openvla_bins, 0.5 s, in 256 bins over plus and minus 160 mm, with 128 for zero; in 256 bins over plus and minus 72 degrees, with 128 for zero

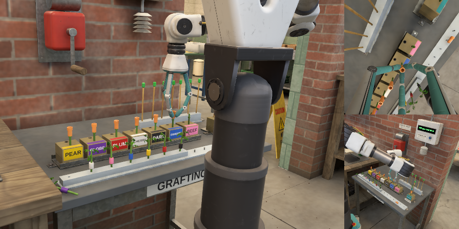R 3 -3 1130, -5 96 26, 60 24 -76, 6, tips 0 -8 199, 9 6 199, -8 6 199. Camera 401, 5 -96 -27

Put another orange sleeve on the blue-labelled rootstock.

128 128 128 128 128 128 0 128 123 130 137 132 132 120 131 131
